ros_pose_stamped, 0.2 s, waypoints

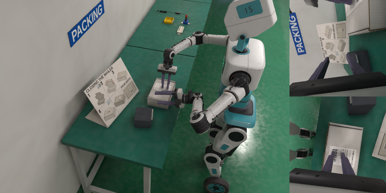R 507 -17 92, 0 21 -98, 100 -2 0, 27. L 508 200 175, 97 -2 -24, -24 1 -97, 70. Base. Camera 242 1422 1341, 21 -70 -68, -96 -28 0
right_pose: {position: {x: 0.5068, y: -0.0173, z: 0.0915}, orientation: {x: -0.711, y: -0.695, z: -0.074, w: 0.073}}
right_gripper: {position: 0.0270}
left_pose: {position: {x: 0.5076, y: 0.1996, z: 0.1754}, orientation: {x: -0.551, y: 0.565, z: -0.440, w: 0.429}}
left_gripper: {position: 0.0702}
base: {forward: 0.0000, left: 0.0000, turn_left: 0.000}

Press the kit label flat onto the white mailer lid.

right_pose: {position: {x: 0.4976, y: -0.0621, z: 0.1466}, orientation: {x: -0.711, y: -0.695, z: -0.080, w: 0.078}}
right_gripper: {position: 0.0670}
left_pose: {position: {x: 0.5069, y: 0.1989, z: 0.1766}, orientation: {x: -0.549, y: 0.566, z: -0.442, w: 0.429}}
